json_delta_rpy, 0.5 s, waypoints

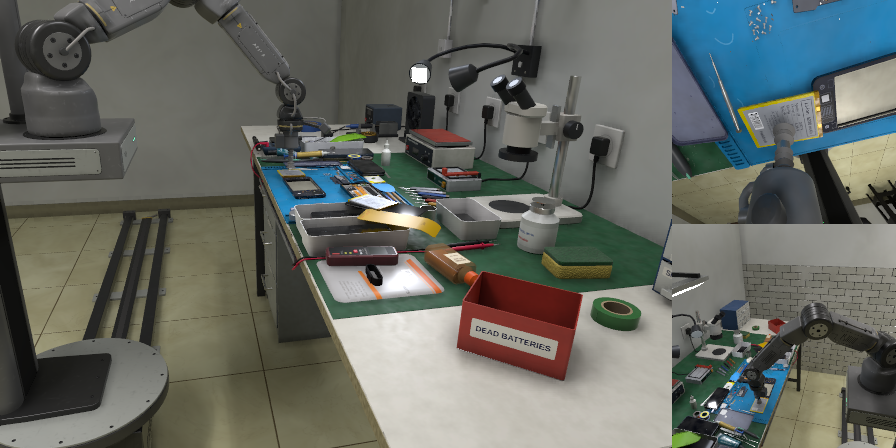R 569 116 23, -1 -7 -100, 0 -100 7, 0. Base. Camera 348 -1222 378, 24 90 -35, 97 -24 3

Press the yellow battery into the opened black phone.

{"arm": {"position": {"x": 0.6, "y": -0.2, "z": -15.2}, "rotation": {"roll": -0.2, "pitch": 0.0, "yaw": 0.1}}}
